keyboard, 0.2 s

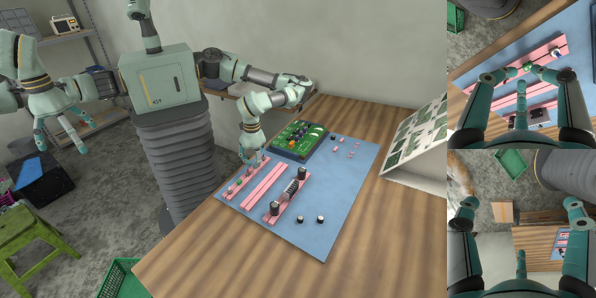R -469 306 531, 0 100 0, 96 0 28, 142, tips 0 -82 147, 71 41 147, -71 41 147. L 50 563 664, 0 100 0, 65 0 76, 24, tips 0 27 147, 14 -8 148, -15 -8 147. Base. Camera 624, -7 59 80, 99 12 0

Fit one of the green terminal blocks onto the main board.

L> x1 thumb 0 7 0 index -3 2 0 middle 4 1 0
